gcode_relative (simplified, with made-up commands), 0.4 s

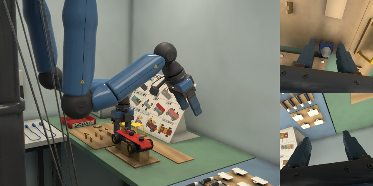R 439 -281 259, 50 -7 -87, 14 99 0, 68. L 436 157 25, 0 0 -100, 100 1 0, 46. Base. Camera -414 -1189 595, 56 80 -23, 82 -57 2

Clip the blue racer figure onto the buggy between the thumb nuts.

T2 G91 G1 X0.3 Y0.0 Z0.6 A0.0 B0.0 C0.0 S0.0
